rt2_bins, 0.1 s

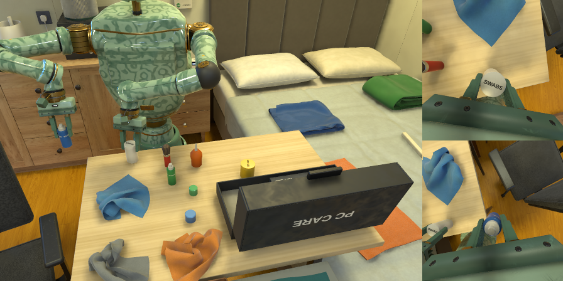R 460 -244 164, 26 4 -97, 17 -99 0, 34. L 416 -33 66, 25 -7 -97, -26 -97 1, 45. Base. Camera 1397 232 811, -80 3 -59, 4 100 0

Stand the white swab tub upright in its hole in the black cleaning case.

0 128 128 128 128 128 128 187 128 129 138 128 128 128 164 128 128 128
